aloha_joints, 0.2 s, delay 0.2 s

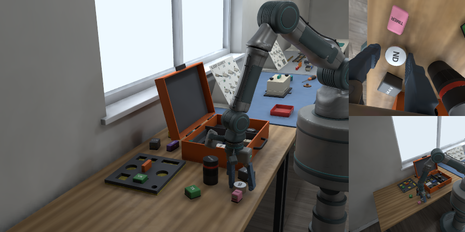R joints -64 50 110 0 20 146, 252 457 22, 0 0 -100, 99 14 0, 60. Torso joints 251. Base. Camera -278 1491 685, 58 -75 -32, -80 -60 -3
[-1.121, 0.870, 1.913, -0.004, 0.354, 2.550, 0.67, 0.251, 0.000, 0.000, 0.000]

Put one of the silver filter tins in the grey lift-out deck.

[-1.124, 0.870, 1.915, -0.018, 0.347, 2.566, 0.22, 0.251, 0.000, 0.000, 0.000]
